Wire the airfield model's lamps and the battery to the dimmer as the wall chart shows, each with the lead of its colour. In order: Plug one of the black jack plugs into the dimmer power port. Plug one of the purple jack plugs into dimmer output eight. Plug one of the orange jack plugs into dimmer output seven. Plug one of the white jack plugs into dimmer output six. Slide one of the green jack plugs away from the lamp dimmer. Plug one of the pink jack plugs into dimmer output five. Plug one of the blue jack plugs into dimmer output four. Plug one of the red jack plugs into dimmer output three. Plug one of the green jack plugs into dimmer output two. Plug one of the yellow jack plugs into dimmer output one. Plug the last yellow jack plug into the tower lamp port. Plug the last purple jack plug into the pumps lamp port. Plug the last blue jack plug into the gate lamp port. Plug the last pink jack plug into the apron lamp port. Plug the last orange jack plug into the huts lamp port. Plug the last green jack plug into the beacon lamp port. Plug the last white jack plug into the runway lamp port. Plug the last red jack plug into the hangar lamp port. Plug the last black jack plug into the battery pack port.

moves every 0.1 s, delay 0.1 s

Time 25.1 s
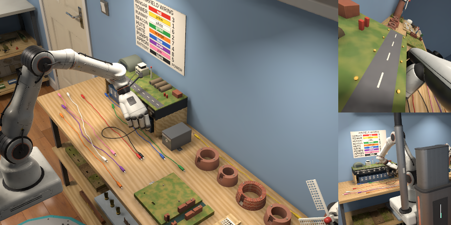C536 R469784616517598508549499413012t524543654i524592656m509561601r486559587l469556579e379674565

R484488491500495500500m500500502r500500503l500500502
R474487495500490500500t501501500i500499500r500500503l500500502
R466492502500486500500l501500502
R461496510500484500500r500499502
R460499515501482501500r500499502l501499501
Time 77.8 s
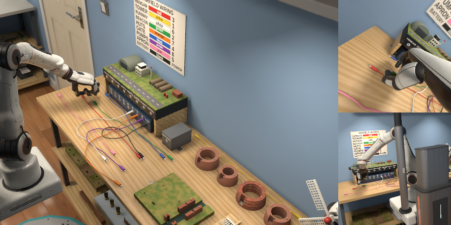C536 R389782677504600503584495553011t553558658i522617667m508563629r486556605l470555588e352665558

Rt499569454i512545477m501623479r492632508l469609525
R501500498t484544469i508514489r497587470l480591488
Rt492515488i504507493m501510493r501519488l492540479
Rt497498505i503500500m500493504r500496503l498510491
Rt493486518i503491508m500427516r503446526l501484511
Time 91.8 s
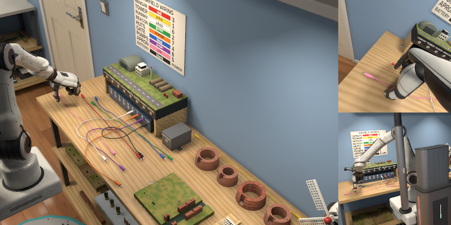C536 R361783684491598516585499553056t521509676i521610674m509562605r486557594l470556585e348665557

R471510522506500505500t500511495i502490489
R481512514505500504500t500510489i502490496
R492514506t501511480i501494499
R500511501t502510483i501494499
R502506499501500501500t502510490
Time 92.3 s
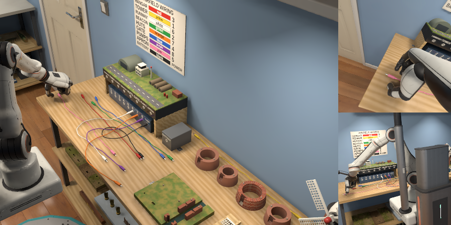C536 R347788696485596523585501553028t522528664i524594657m509562605r486557594l470556585e345668566

Rt501509497i500497500
Rt501507499
Rt500505500
hold
Rt500502500
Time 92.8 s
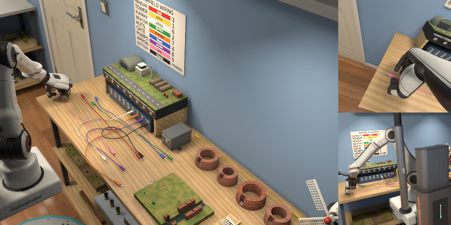C536 R347790696484596524585501553014t524541654i525590657m509562605r486557594l470556585e345668566

Rt500500499i500497499r500500499l500500499
Rt500503498i501494498m500500496r500501497l500500497
Rt501500500i500499500m500500501r499500500l501500500
Rt500501501i500502501m500500502r500500501l500500501
Rr500500502
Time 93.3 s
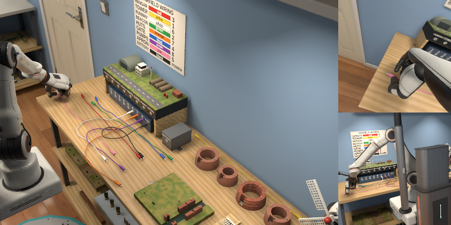C536 R347790696484596524585501553009t524544653i525587655m509562603r486557592l470556583e345668566

R502500500t500502500i500497500
R501502500501499499500t500505500i500495500
R501504500t500505500i500495500
R501508500501499500500i501495500
R502510500t500502500i501495500
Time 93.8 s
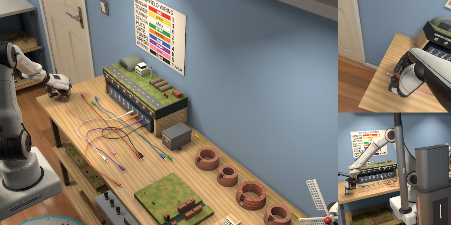C536 R347791696484596524584500554004t524548654i525585657m509562606r486557594l469556585e345668567

R503508499t500502500i501495500
R502505498t500503500i500495500
Rt500504500i500495500
Rt500501499i500498499m500500499
Rt501506497i501494496m500500496r500500497l501500497
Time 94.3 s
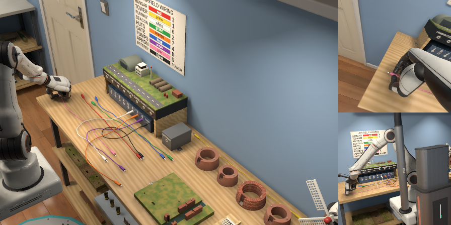C536 R347794696484595525584500554000t524551655i526579657m509562606r486557594l469556585e345669569

Rt501511494i502489493m500499495r500500496l501501496
Rt501512495i502489494m500500495r500500496
Rt501512495i502488494m500500495r500500496l501501496
R502499499t501508497i501492496m500500495r500500496
R502495499m500500496r500501496l501501497
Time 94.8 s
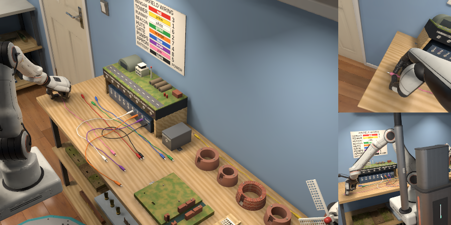C536 R346794696484596525584500554000t524552654i526577656m509562598r486557588l470557579e345669569

R502488499t501507497i501493497m500500496r500501496l500501497
R502479499t501503499i501497499m500500496r500501496l500501497
R502473499m500500496r499501496l500501497
R502465499501504499500m500501497r499501497l500501497
R503460498501508499500i500496498m500502498r499502498
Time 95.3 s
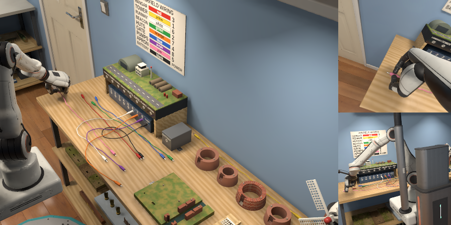C536 R347784696484595525585500553000t525552654i527578657m509562591r486559582l469559574e345667564

R505456495501512499500t500505498i500495497m500502498r500502498
R511458491501515498500t501506497i501494497
R521466485501517498500t501507497r500501499
R530476480501517498500i501493496
R537489476501518498500t501508497i501492496
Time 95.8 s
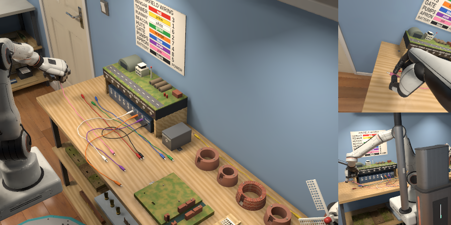C536 R353763691495595531596496529000t524552654i526578656m509564589r486560580l469559573e345664555

R540500474501518497500
R541507474501517497500t501509497i502491496
R540511474501517497500t501509496
R540512474500518496500
R540512474500518496500
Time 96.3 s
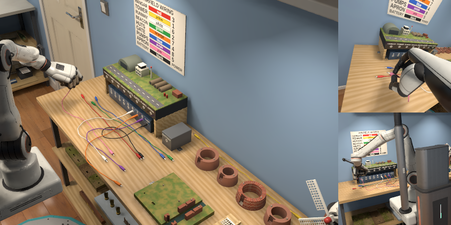C536 R374764678508594533600492497000t524552654i527577657m509564589r486561580l469559573e347663550

R540512475500518497500
R541512474500518497500
R541512474499518496500
R541512474499518496500
R540512476499518496500
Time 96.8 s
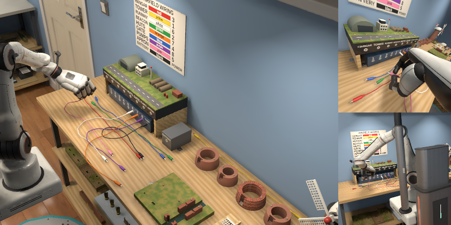C536 R395770664523593528593488465000t524552654i527577657m509564589r486561580l469559573e349664554

R540513475499518496500
R541513475499518496500
R541512475499518496500
R540512476499518497500
R539513477499518497500
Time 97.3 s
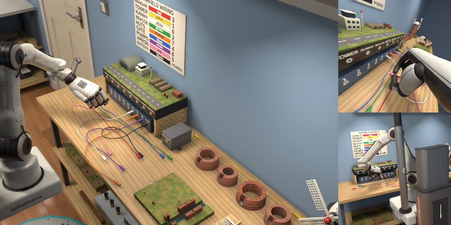C536 R414776651534592519578483440000t524552654i527577657m509564589r486561580l469559573e353667562

R536513482498515497500
R531513488498512497500
R523513495499509498500
R514511500499505498500
R507507501
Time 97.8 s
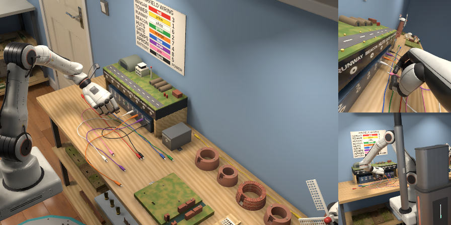C536 R431783643541591507559480422000t524552654i527577657m509564589r486561580l469559573e361672573

hold
Rt501506497i500494497
Rt501504498i500497498
Rm500500501
hold
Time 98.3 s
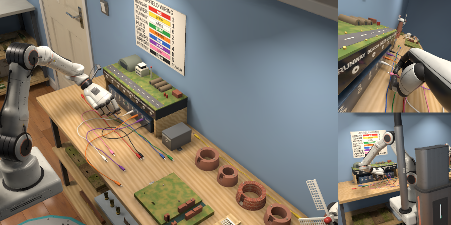C536 R432784644542591506558478421000t525552654i526578657m509564589r486561580l469559573e362674576

Ri501496498
R501501498
hold
hold
R502500498
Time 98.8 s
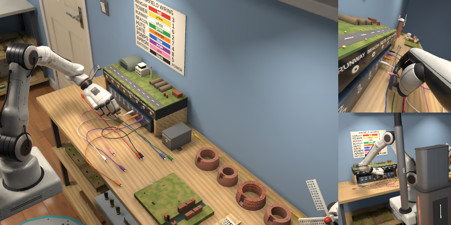C536 R432784644542590506558478421000t525552654i526578657m509564590r486561580l469559573e362674576

R505500501499501502500
R509500503498503504500
R512501506496504506500
R514501507495505507500t501505498i501495498
R514501507495505506500t500504498i500496498
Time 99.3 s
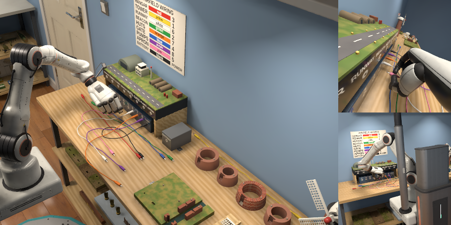C536 R435784646536593500555479419000t525552654i526578657m509564590r486561580l469559573e364676579

R513502506496504505500t500505498i500495498
R510502504498502503500t501506497i501494497
R508501503t501507497m500500499
R506500502i501493496
R505500500t501505498i501495498
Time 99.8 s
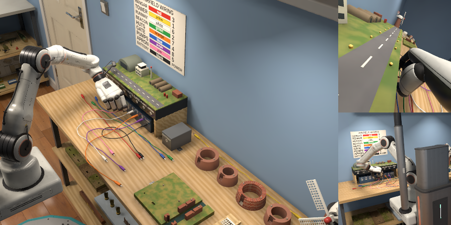C536 R440784649530595494552478418000t525552654i526577657m509564589r486561580l469559573e370682585

R504500500t501504498i501496498
Rm500500501
R503501499t501505498i501495498
Rt501506497i501494497
Rt501507497
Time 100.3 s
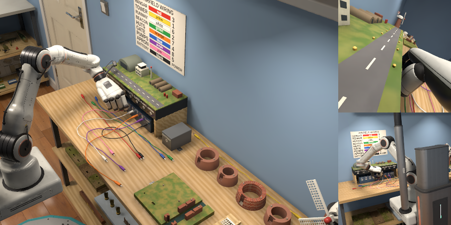C536 R441784650530595494552478418000t524552654i526578657m509564590r486561580l469559573e370683586

R502500499t502508497i501493496m500500499
R501500498t502509496i502492495
R497500495t502508497i502492496
R492500491
R490500489502498498500t501505498i500495498
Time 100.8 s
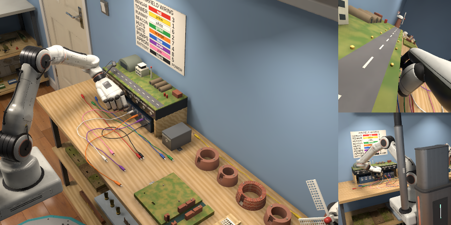C536 R441784649530595494553478418000t525552655i527577657m510564589r486561580l469559573e370682585

R491500490503497496500t501503498i500497498m500500501
R492500491504496494500m500500502r500500501l500500501
R493500492504495494500t501504498i501496498
R493500491504495495500t500503499i500497499m500500502
R493500492504496495500t500504498r500500501l501499501
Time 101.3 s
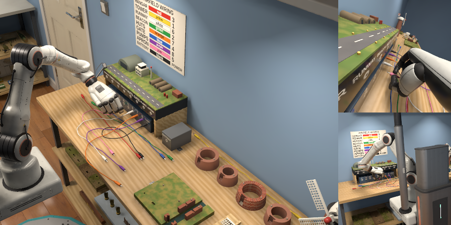C536 R435784645539592503556479420000t525552655i526577657m509564591r486560581l469559573e365676579

R496501494m500499501
Rt501503498
Rm500500501l501500501
Rr500500501
R501500498t500503499m500500502
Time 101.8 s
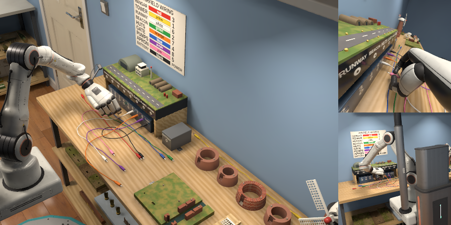C536 R433784644542591507558479421000t525552654i526578657m510563592r486560582l469558574e362674576

R502500499
R506500502498500503500
R512501505497501505500
R516501509496502507500
R516501510495502507500t501504498
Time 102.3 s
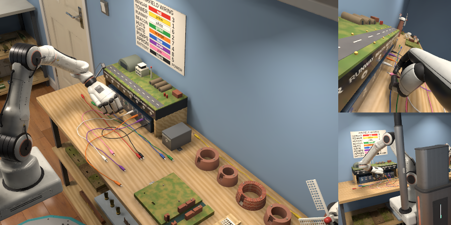C536 R436784646537593503558480421000t524552655i526577657m510563594r486560583l470558575e364675578

R513500507
R509501504499500501500i501496498m500500499
R506500501t501505498m500501498r499500498l500500499
R505500501t500503499i500497499
R504501500r499500500
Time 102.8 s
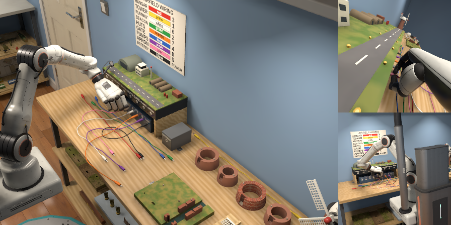C536 R441784650532595498557479421000t525552654i526577657m510563592r486560582l469558574e368680583

R503501500m499499501r500500501l501500501
Ri501497498
hold
hold
R503501499t501506497i501495497m500500501r500500501
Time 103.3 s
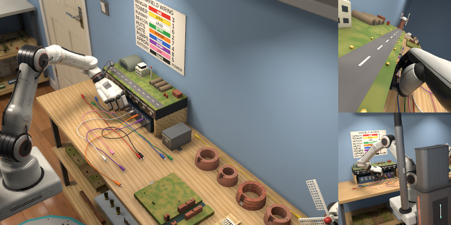C536 R441784650532595499557479421000t524552655i526577657m509563593r486560583l469558575e369680583

R505501500t501509496i501492496m501500500r500500499
Rt502510495i502491495m500501498l500500499
R503500500t502512494i502489494m500501497r500501497l500501498
R504500501t503514494i502487493
R505500502t503515492i502485491m500500498
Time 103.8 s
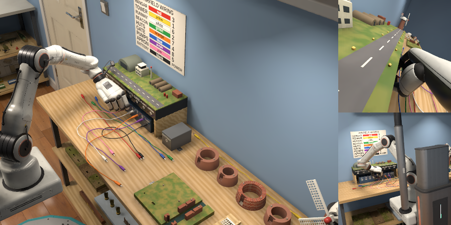C536 R442784650532595499557479421000t524552654i527577657m509564591r486560581l469559574e369681584

R505501501t503517491i503484490l500500499
R506500502t504519490i504482489
R507500503r500501499
R507499505
hold
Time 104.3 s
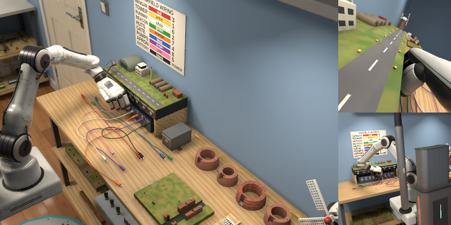C536 R444784652532595498557479420000t522553654i526578657m509564589r486561580l468559572e370682585

R507501502
R506501502
hold
hold
R501500498t503509496i502490495
